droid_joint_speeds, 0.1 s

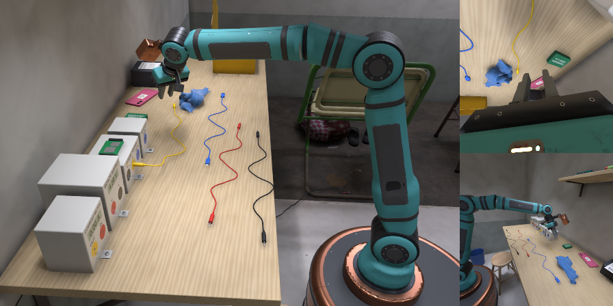R joints 3 12 85 -20 59 43, 868 -109 128, 38 -31 -87, 63 77 0, 25. Camera 352 983 675, 21 -81 -55, -96 -26 1

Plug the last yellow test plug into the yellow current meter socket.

[0.25, 0.23, -0.22, -0.13, 0.12, 0.40, 0.77]
